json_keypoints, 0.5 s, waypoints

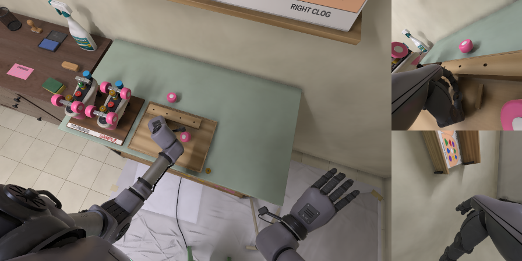R 444 -255 299, 75 -49 -44, 58 16 80, 96, tips 15 -12 123, 26 105 124, 5 106 125, -16 106 122, -40 102 103. L 407 341 7, 0 0 -100, -51 -86 0, 9, tips 15 -29 108, 22 -61 109, 5 -45 64, -12 -42 57, -28 -40 52. Base. Head 33 69. Camera 207 30 869, 30 20 -93, 54 -84 0
{"right": {"points": [353.5, -196.7, 352.0, 410.4, -264.6, 252.3, 477.1, -246.1, 345.4], "thumb": [15.0, -12.0, 123.1], "index": [25.9, 105.4, 124.4], "middle": [5.0, 106.2, 125.3], "ring": [-16.1, 106.2, 121.7], "little": [-39.7, 102.0, 103.2]}, "left": {"points": [406.7, 341.3, 127.5, 399.5, 328.3, 7.5, 414.3, 353.3, 7.4], "thumb": [15.4, -28.7, 107.7], "index": [22.2, -60.8, 108.6], "middle": [5.0, -44.8, 63.8], "ring": [-11.6, -41.7, 57.4], "little": [-27.6, -39.6, 51.7]}, "base": [0.0, 0.0, 0.000], "head": [0.575, 1.201]}

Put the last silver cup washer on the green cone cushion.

{"right": {"points": [353.7, -196.0, 352.4, 410.2, -263.4, 252.3, 477.2, -245.7, 345.3], "thumb": [15.0, -11.9, 123.1], "ring": [-16.1, 106.2, 121.8]}, "left": {"points": [406.3, 341.2, 139.3, 401.5, 332.2, 19.3, 411.7, 349.4, 19.2], "thumb": [15.7, -33.7, 107.0], "index": [22.2, -57.3, 107.7], "middle": [5.0, -44.9, 63.8], "ring": [-11.4, -41.0, 58.2], "little": [-27.2, -38.8, 52.3]}, "base": [-0.6, 0.0, 0.000], "head": [0.572, 1.200]}
